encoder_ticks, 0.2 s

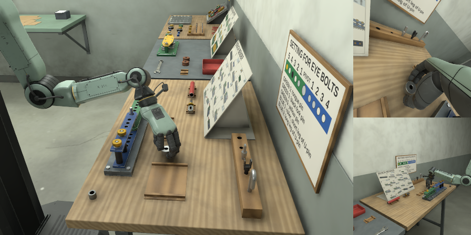R joints -5 9 95 -29 -82 52, 618 -43 20, 0 0 -100, 66 -75 0, 48, tips 20 23 149, 31 90 150, 8 90 149, -13 48 80. Torso joints 740. Base. Camera 750 -856 626, -10 86 -50, 99 11 -1
1995,2155,3133,1719,1119,2634,48,20,23,149,31,90,150,8,90,149,-13,48,80,740,0,0,2048

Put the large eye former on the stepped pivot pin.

1995,2155,3133,1719,1119,2634,37,20,29,149,31,84,150,8,86,149,-13,48,79,740,0,0,2048
